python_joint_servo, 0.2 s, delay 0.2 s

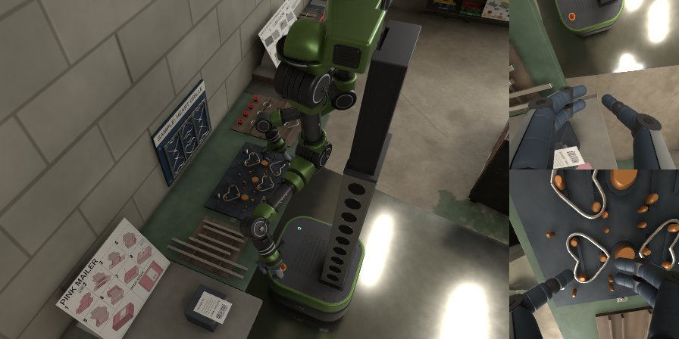R joints -29 -10 85 19 -107 31, 279 -77 851, 5 0 -100, 100 -4 5, 52, tips 0 -35 132, 12 35 134, -12 35 134. L joints 76 -22 106 -40 -82 -91, 71 472 919, 0 0 -100, -94 34 0, 22, tips 0 20 146, 12 -19 147, -12 -19 147. Torso joints 833. Base. Camera -174 1029 2211, 29 -58 -76, -91 -42 -4
right.servo_j([-0.498, -0.176, 1.489, 0.334, -1.865, 0.545])
right.gripper.move(0.052)
right.move_thumb(0.000, -0.035, 0.132)
right.move_index(0.012, 0.035, 0.134)
right.move_middle(-0.012, 0.035, 0.134)
left.servo_j([1.325, -0.380, 1.850, -0.700, -1.424, -1.583])
left.gripper.move(0.022)
left.move_thumb(0.000, 0.020, 0.146)
left.move_index(0.012, -0.019, 0.147)
left.move_middle(-0.012, -0.019, 0.147)
torso.move(0.833)
base.move(0.000, 0.000, 0.000)

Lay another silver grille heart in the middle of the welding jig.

right.servo_j([-0.157, -0.282, 1.616, 0.486, -1.783, 0.832])
right.move_index(0.012, 0.034, 0.134)
